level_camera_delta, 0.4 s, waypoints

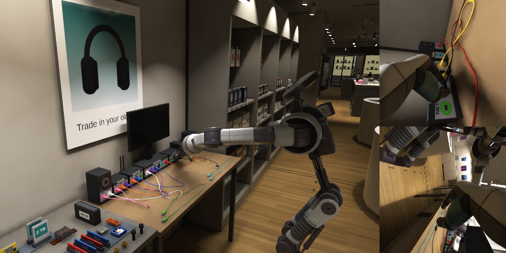R 579 695 2093, -75 66 -7, 0 -11 -99, 16, tips 21 33 153, 23 84 155, 9 54 92. L -97 773 2094, -63 65 43, -44 17 -88, 5, tips 19 -39 152, 26 -73 154, 9 -56 79. Base. Camera 835, 0 24 97, 100 -1 0

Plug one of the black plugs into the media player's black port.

R499502502500500500501t500500500i500500500m500500500 L485504510499500501495t506465487i504531486m500501501 B500500500
